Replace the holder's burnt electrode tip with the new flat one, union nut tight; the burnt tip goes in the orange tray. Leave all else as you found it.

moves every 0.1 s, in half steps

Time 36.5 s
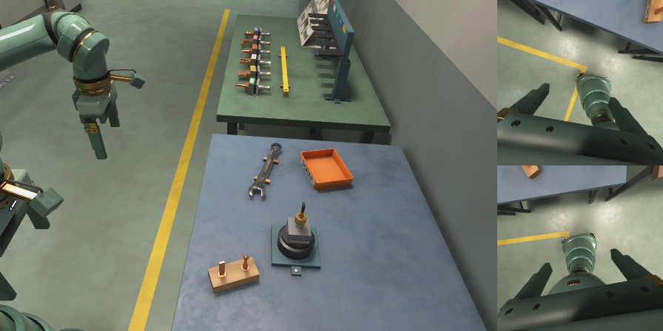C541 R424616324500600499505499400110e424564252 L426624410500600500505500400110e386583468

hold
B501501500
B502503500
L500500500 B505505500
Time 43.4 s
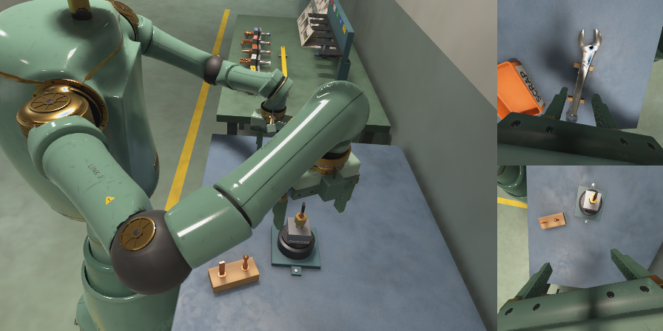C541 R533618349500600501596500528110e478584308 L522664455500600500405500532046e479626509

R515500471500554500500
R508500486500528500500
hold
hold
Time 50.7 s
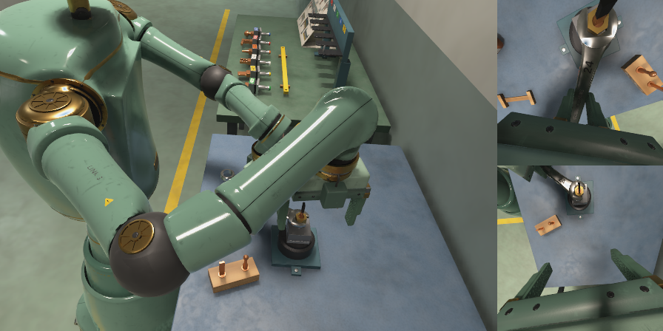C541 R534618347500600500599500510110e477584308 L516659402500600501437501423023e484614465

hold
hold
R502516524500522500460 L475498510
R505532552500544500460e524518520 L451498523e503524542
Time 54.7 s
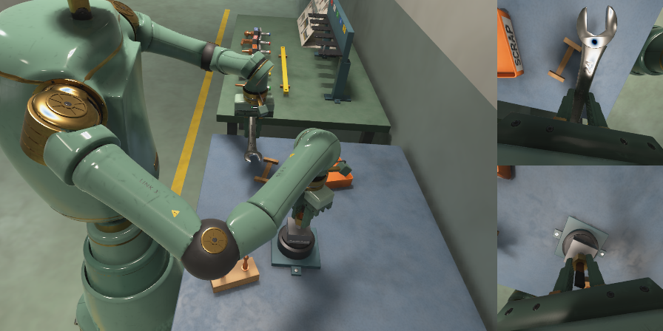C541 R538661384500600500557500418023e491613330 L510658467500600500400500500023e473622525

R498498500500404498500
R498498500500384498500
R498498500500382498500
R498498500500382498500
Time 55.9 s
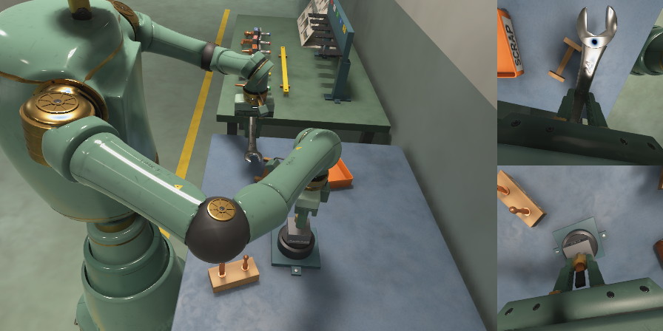C541 R538660384499600500506500600023e493597328 L510658467500600500400500500023e473622525

R498498500500380498500
R498498500502382498500
R498498500502382498500
R498498500502382498500
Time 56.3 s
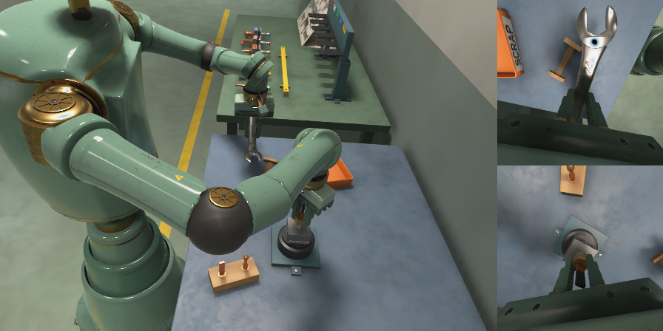C541 R538660384499600500428500570023e494593328 L510658467500600500400500500023e473622525

R498498500502380498500
R498498500502380498500
R498498500502382498500
R498498500502382498500
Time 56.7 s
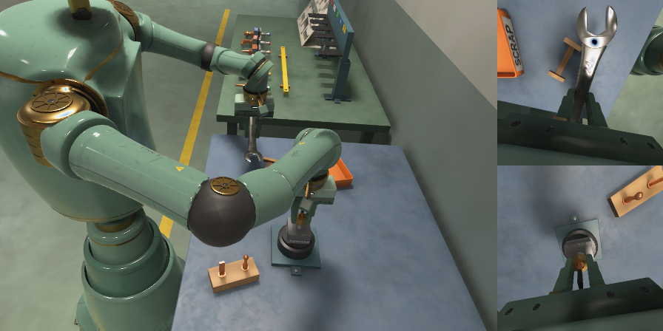C541 R538660384499600500400499491023e495589328 L510658467500600500400500500023e473622525

R498498500502380498500
R498498500501380496500
R498498500501382496500
R498498500500380498500
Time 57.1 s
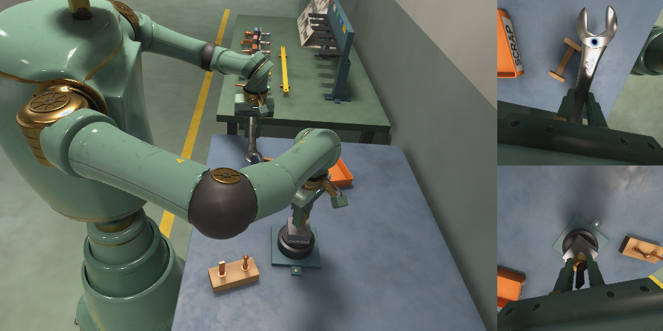C541 R538660384499600500442500419023e495586329 L510658467500600500400500500023e473622525

R498498500500380498500
R498498500502380498500
R498498500502390498500
R498498502502430498500
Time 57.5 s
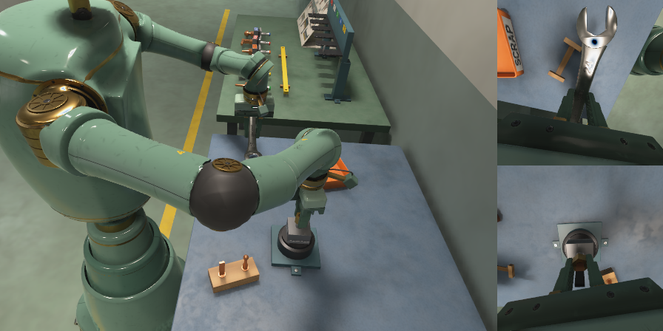C541 R538660384499600500522500403023e495582330 L510658467500600500400500500023e473622525

R498498502502472498500
hold
hold
R498498500502500498513
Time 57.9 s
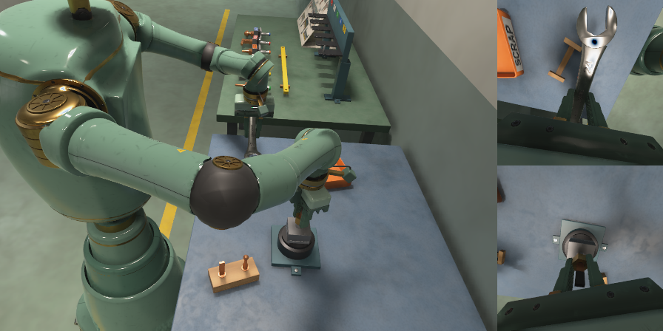C541 R538660384499600500534500406023e496582330 L510658467500600500400500500023e473622525

hold
hold
hold
R500500500500510500500
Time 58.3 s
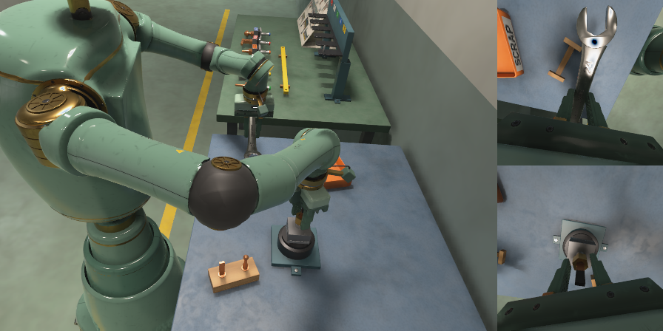C541 R538660384500600500535500406036e495582330 L510658467500600500400500500023e473622525

R500500500500550500500
R498498500500596500500
R498498500500620500500
R498500500500624502500
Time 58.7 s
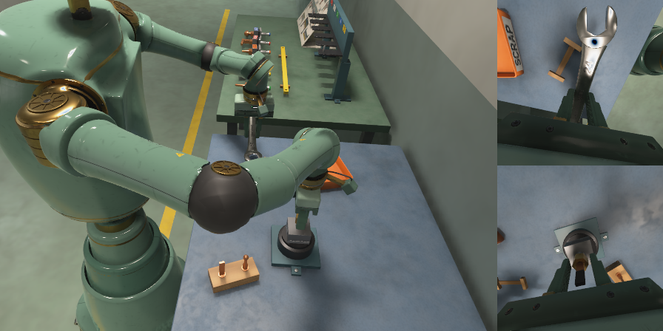C541 R538660384500600500478500402036e495584329 L510658467500600500400500500023e473622525

R500500500502624502500
R500500498502624502500
R500498498500624500500
R498498500500622500500
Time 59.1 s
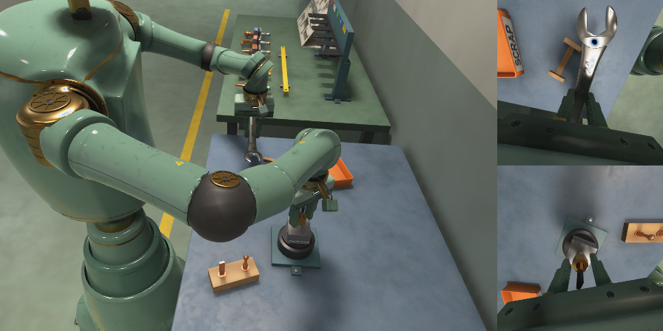C541 R538660384500600500410500456036e495587328 L510658467500600500400500500023e473622525

R498498502500624500500 L498498500
R498500500500624502500
R500500500502622502500
R500500498500622500500
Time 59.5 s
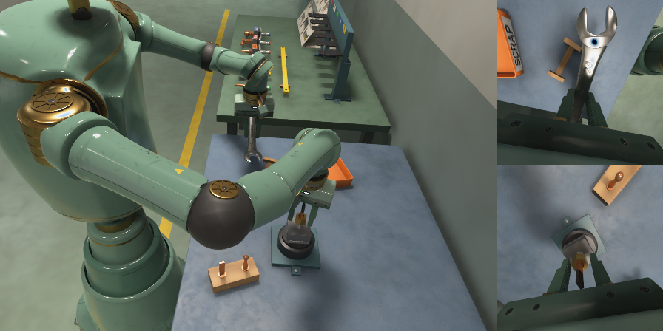C541 R538660384500600500409500542036e494591328 L510658467500600500400500500023e473622525

R498498498500624500500e495528497
R498498500500624500500
R498500500500624502500
R500500500500626502500
